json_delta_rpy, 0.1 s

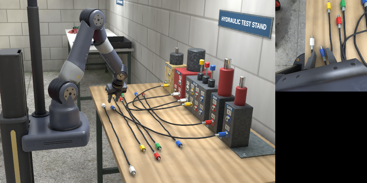R 341 279 61, -11 49 -87, 97 24 1, 36. Base. Camera 49 -1508 694, 23 93 -30, 97 -23 2

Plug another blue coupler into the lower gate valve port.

{"arm": {"position": {"x": 0.2, "y": -0.2, "z": -2.3}}}
